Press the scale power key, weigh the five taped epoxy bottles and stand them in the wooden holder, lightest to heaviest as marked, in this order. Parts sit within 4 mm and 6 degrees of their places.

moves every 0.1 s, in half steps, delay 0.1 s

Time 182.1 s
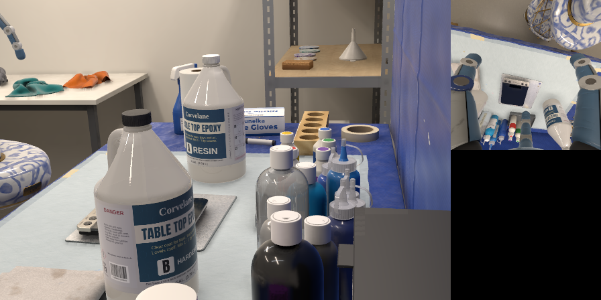C517 R372539554500600500549500587142t500418647i571541647m429541647e313490608

hold
E500510
E500535
E500568
E500593
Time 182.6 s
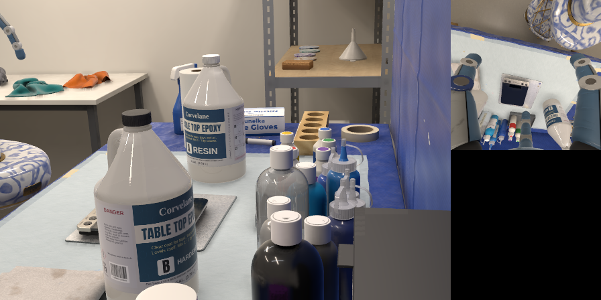C517 R372539554500600500549500587142t500418647i571541647m429541647e313490608

E500601
E500586
E500555
hold
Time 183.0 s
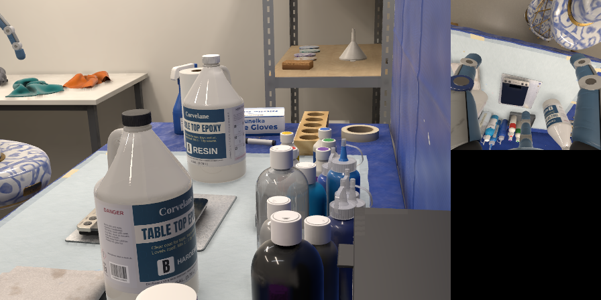C517 R372539554500600500549500587142t500418647i571541647m429541647e313490608

hold
hold
hold
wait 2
R513514500500504500500t500503500i497499500m503499500
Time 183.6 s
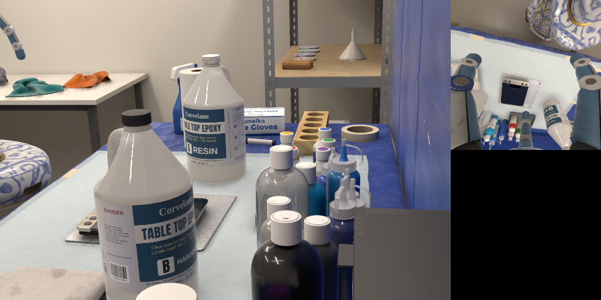C517 R372539554500600500549500587142t500418647i571541647m429541647e313490608

R529532502500506500500t500509500i493496500m507496500
R548554504500508500500t500512500i490494500m510494500
R561568507500508500500t500510500i491494500m509494500
R569576505500508500500t500508500i491495500m509495500
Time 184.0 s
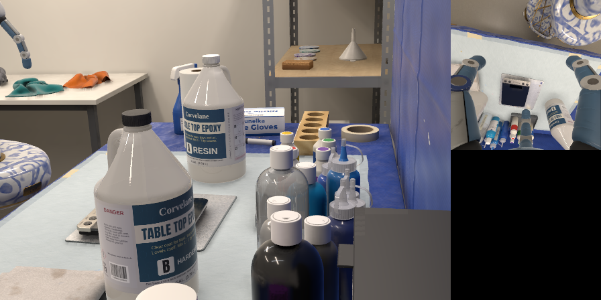C517 R381549554500600500554500584124t500430647i561535647m439535647e320489608

R573580505499508498500t500506500i491495500m509495500
R574584507499508498500t500505500i491495500m509495500
R574582507499508498500t500505500i491495500m509495500
R576582506499508498500t500507500i491495500m509495500
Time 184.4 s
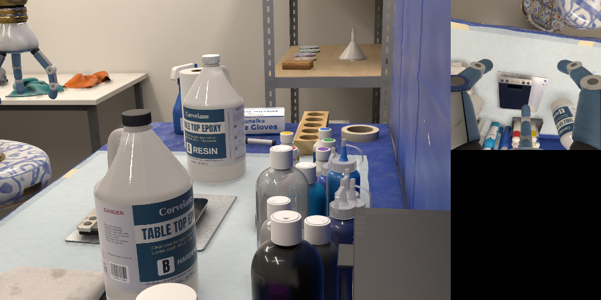C517 R394564555499600501558500581106t500436647i552530647m448530647e337489608

R576582506498508496500t500508500i491494500m509494500
R574582507498508496500t500508500i490494500m510494500
R574582507499508498500t500508500i490494500m510494500
R571584506499508498500t500508500i490494500m510494500
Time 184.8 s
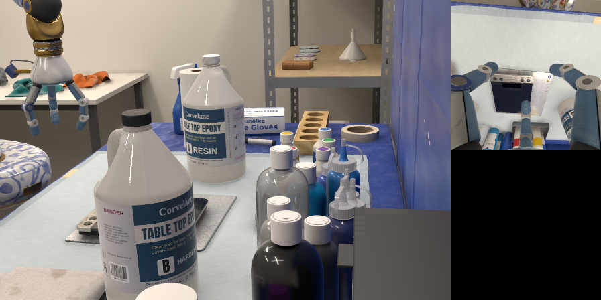C517 R412584556499600500564501577080t500447647i539522647m461522647e356493608

R567588506499508498500t500508500i495498500m505498500
R553590504t500510500i496498500m504498500e575536500
R537590503t500504499i498499499m502499499e563534497
R519574502t500507499i488493497m512493497e542526496
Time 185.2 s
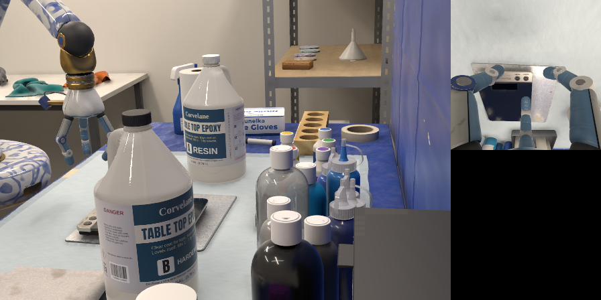C517 R422601557499600500566501575065t500456647i534520647m466520647e373501607

R507552501t500502500i499499500m501499500
R501526502t500505500
hold
hold
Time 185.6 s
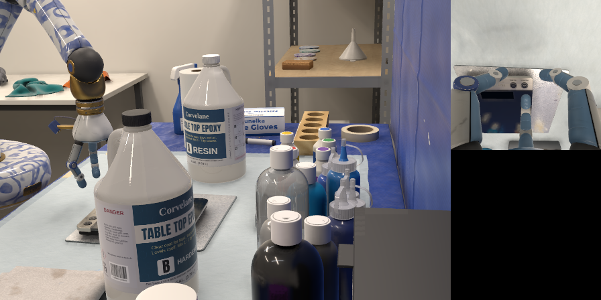C517 R424610557499600500566500575057t500461647i531518647m469518647e376503606

hold
R498514496
R497528495
R497532495
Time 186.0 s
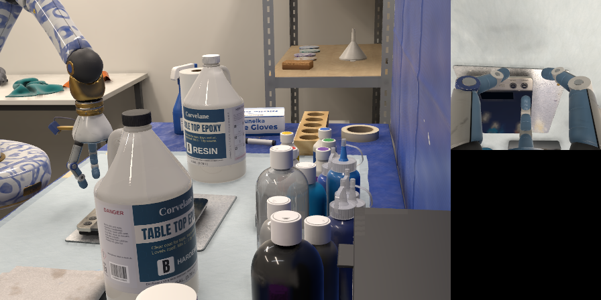C517 R424613557500600500566500575058t500462646i532518647m468518647e377504605

R499526498
R500518500
R500510500
R500506500
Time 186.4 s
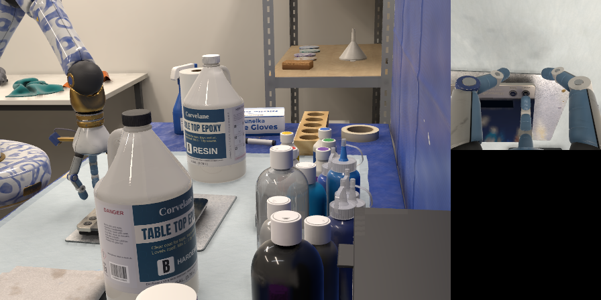C517 R423617556499600500566500575058t500462646i532518647m468518647e379506604

R500506500
R500506500
R500506500
R500506500
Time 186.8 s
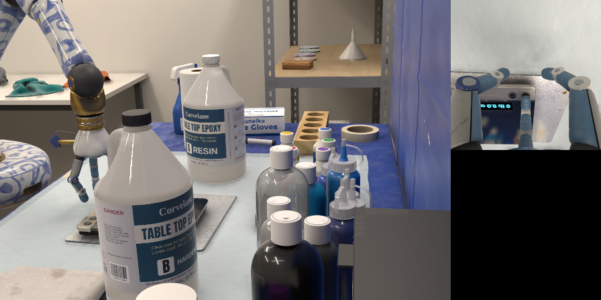C517 R423618557500600500566500575058t500462646i532518647m468518647e380506604

R500508500
hold
R498510501
Rm499501501
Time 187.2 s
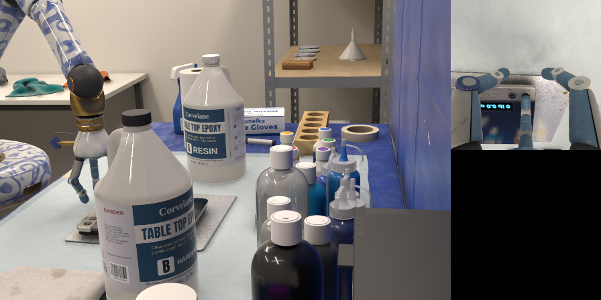C517 R424619556501600500566500575057t500462646i532518647m469518646e380506604

Rm498501501
hold
Rm498501502
R498504501
R498490501501506502500
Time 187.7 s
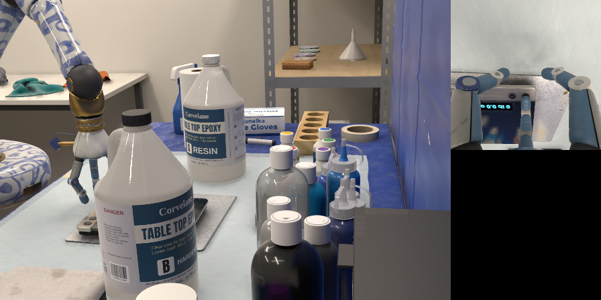C517 R423619556501600500567500575058t500462646i532518647m468518646e380506604

R500470500501512502500m498501502
R501440497501514502500
R499422489501514502500m501500500e476480516
R500426467501516502500m501499499e486490502
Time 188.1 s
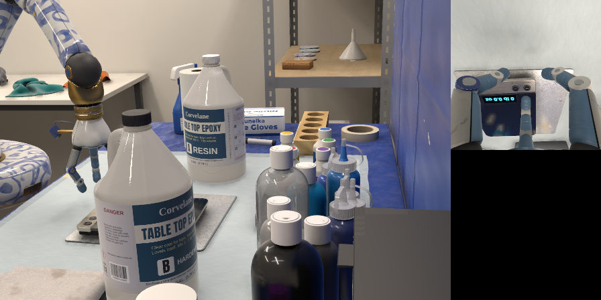C517 R423606555501600500574500567059t500462646i532518647m467519648e375502606

R503440441501516502500e500504482
R503456417500514500500e515516466
R501466404500514500500
R504472401500514500500
